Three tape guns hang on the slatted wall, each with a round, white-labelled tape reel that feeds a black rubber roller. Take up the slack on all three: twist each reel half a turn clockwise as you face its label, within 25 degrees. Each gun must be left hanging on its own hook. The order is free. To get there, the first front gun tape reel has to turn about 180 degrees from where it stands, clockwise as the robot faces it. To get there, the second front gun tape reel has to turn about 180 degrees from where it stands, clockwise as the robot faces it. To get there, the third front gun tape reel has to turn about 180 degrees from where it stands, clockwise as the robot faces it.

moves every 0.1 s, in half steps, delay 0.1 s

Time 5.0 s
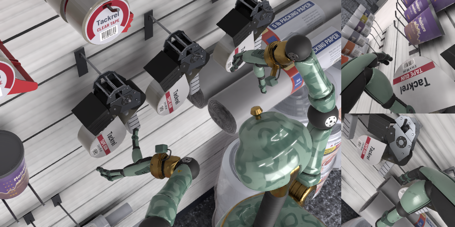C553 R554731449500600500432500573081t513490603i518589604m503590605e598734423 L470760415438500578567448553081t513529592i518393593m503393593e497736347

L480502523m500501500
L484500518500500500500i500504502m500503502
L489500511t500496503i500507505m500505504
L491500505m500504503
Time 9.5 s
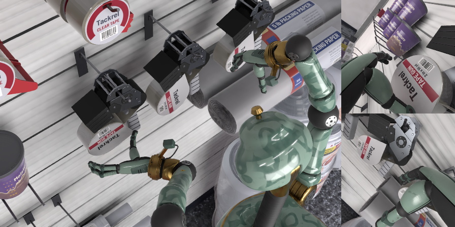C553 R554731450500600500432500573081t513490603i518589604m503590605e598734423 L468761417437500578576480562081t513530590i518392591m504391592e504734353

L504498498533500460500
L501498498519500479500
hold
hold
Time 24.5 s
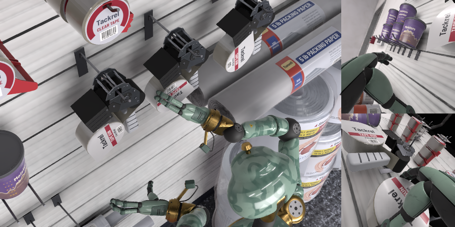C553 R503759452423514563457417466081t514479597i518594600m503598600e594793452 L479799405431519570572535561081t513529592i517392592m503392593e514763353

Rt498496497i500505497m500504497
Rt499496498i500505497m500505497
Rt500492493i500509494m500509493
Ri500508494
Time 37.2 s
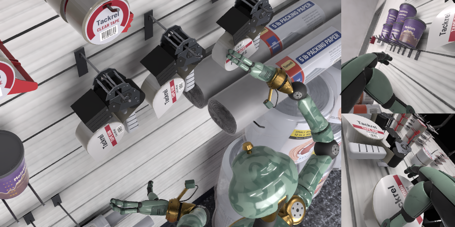C553 R553758491429511570448425459081t513470590i518608591m503609592e625808445 L478799405431519570572535561081t513529592i517392592m503392593e514763353

R514504488555500429500
R513504493562500419500
R511502496566500415500e446432504
R508502499562500419500
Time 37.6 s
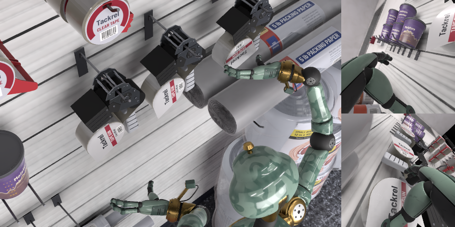C553 R557759490437516576422486439081t513470590i518608591m503609592e619799446 L479799405431519570571535561081t513529592i517392592m503392593e514763353

R507502501558502426500
R508498499546502440500
R507496498533502457500
R504498498517500478500
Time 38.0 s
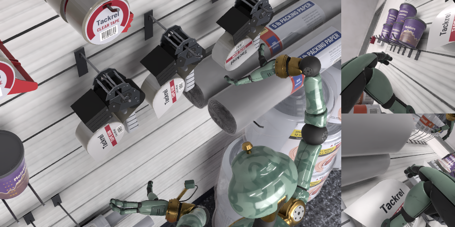C553 R559759491446514583432552447081t513470590i518608591m503609592e609784443 L478799405431519570571535561081t513529592i517392592m503392593e514763353

R501500498505500494500
hold
hold
R499500494
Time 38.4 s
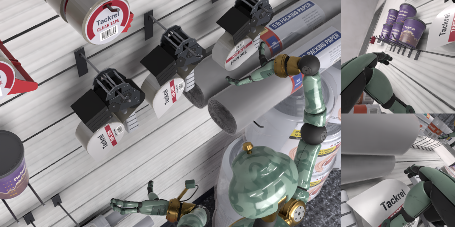C553 R559759491447514583434555448081t513470590i518608591m503609592e608783443 L479799405431519570571535561081t513529592i517392592m503392593e514763353

hold
R497500498500498500500
R495500504500496500500
R490500510500494500500t500501501m500499500
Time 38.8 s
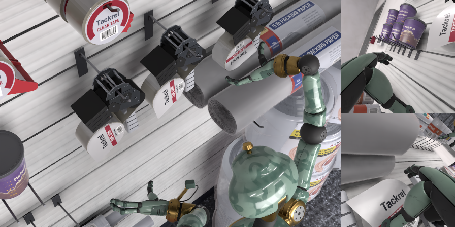C553 R558759492445514583435555447081t513470590i518608591m503609592e607783443 L479799405431519570572535561081t513529592i517392592m503392593e514763353

R485498513t500503503i500499501m500498501
R485500513t500505504i500496503m500495504
R488500509i500496504
R492500504i500496503m500495503
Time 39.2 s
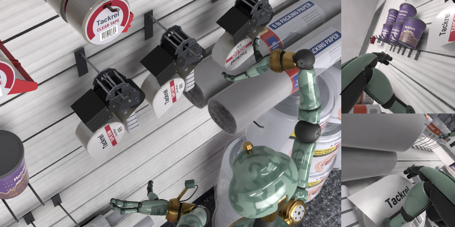C553 R555759495444515581436555446081t513474593i518606593m503605595e602781443 L478799405431519570572535561081t513529592i517392592m503392593e514763353

Rt500497498i500496504m500495504
R500500497t500496497i500495504m500498502
Ri500495504m500501500
R499500494496500505500i500493504m500502498
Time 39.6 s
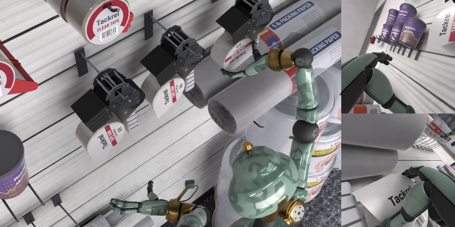C553 R555759496444514582436555446081t513471591i518600598m504603598e602780443 L479799405431519570571535561081t513529592i517392592m503392593e514763353

R498500493490500513500i500496502m500499500
R498502493480500523500t500503502i499496501m500497501
R498502493473500532500i499497501m500497502
R496502492464500543500
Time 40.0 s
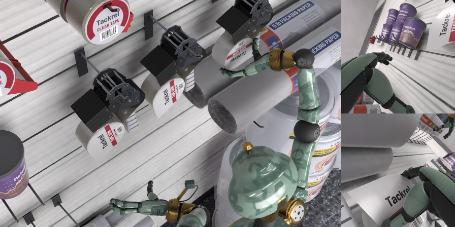C553 R554759496442516580428536440081t513472592i518597599m504601598e605784445 L478799405431519570572535561081t513529592i517392592m503392593e514763353

R495502491457500553500
R493500489452500559500i500497501m500499500
R493500489451500560500e534564519
R493498489451498560500e535560510
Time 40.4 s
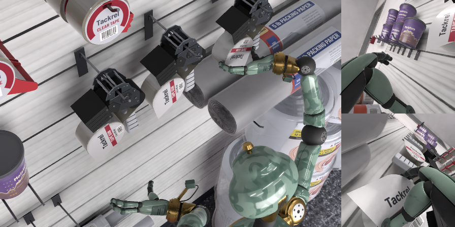C553 R553759494435517574424480438081t513473592i518595600m504600598e613796449 L479799405431519570572535561081t513529592i517392592m503392593e514763353

R492496491451498560500e534554501
R492496491452500556500e532544494
R495494491457500553500
R496494492466500544500
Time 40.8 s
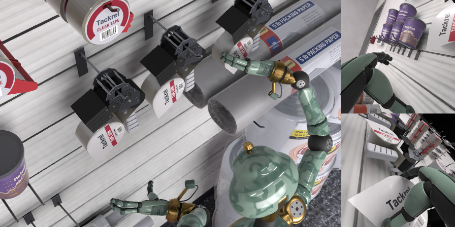C553 R551758493428513568444431454081t513473592i518595600m504600598e621806448 L478799405431519570572535561081t513529592i517392592m503392593e514763353

R498496493474498533500
R499496494484498521500
R499498494494500508500
R499498494499500502500
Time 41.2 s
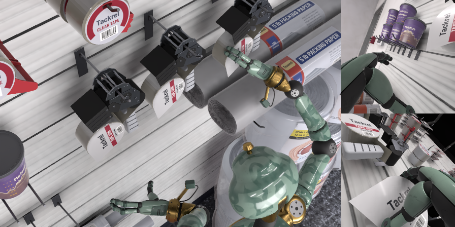C553 R551758493426509566458417464081t513473593i518595600m504600598e623808447 L479799405431519570572535561081t513529592i517392592m503392593e514763353

hold
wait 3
R498496493
hold
Rt500502501
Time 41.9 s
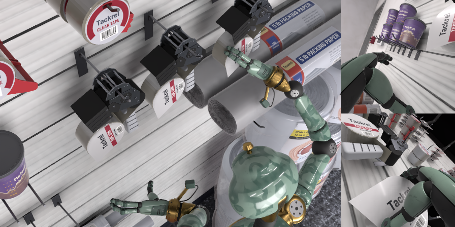C553 R551758493426509566458417464081t513473593i518594600m504600598e623808447 L479799405431519570571535561081t513529592i517392592m503392593e514763353

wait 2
Rt500501501i499501500m500501500
R502498494500502500500t500499499i500507496m500504497
R503498492501502498500t500497498i500512493m500508495
R505498491502500497500t500496497i500512491m500508494
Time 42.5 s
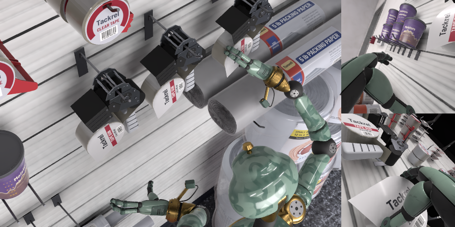C553 R551758493426509567458417465081t513474593i518597599m504601598e623808446 L479799405431519570572535561081t513529592i517392592m503392593e514763353

R508498486505500494500t500497498
R512500479506500492500
R515500474505500494500i500501499
R519498472505500494500
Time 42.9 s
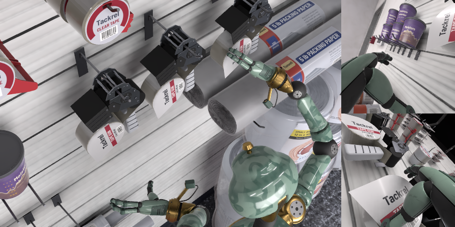C553 R553758490427511567454420462081t513470590i518608591m504609592e625809445 L478799405431519570572535561081t513529592i517392592m503392593e514763353

R524500466
R529500459
R528498461
R522498469
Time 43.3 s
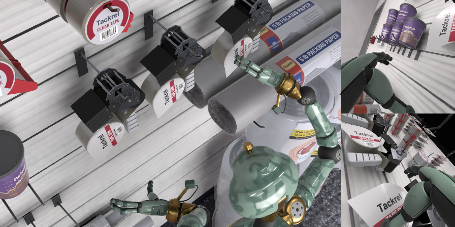C553 R558758484427511567452422461081t513470590i518608591m504609592e628811443 L479799405431519570572535561081t513529592i517392592m503392593e514763353

R509500482
R501500493
hold
hold
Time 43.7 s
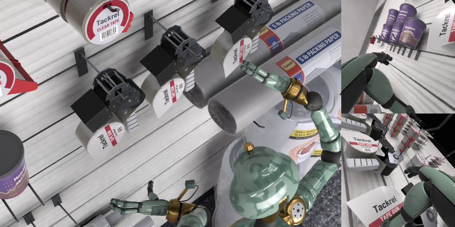C553 R561758480427511567452422461081t513470590i518608591m504609592e630813441 L479799405431519570572535561081t513529592i517392592m503392593e514763353

hold
hold
hold
hold
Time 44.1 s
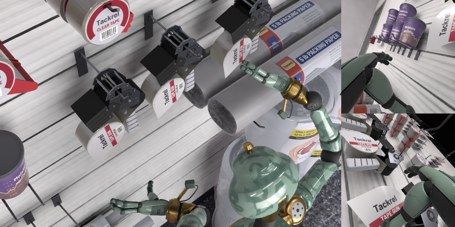C553 R561758481427511567452422461081t513470590i518608591m504609592e630813441 L479799405431519570571535561081t513529592i517392592m503392593e514763353

hold
hold
hold
hold
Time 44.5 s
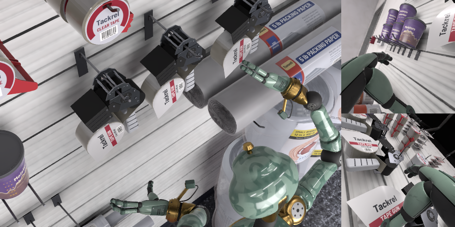C553 R561758481427511567452422461081t513470590i518608591m504609592e630813441 L479799405431519570572535561081t513529592i517392592m503392593e514763353

hold
hold
hold
hold
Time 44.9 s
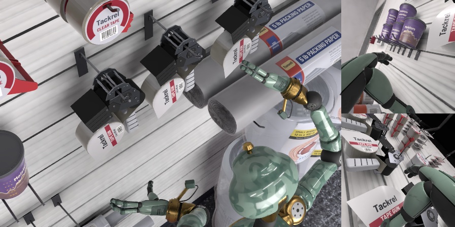C553 R561758481427511567452422461081t513470590i518608591m504609592e630813441 L479799405431519570572535561081t513529592i517392592m503392593e514763353

done
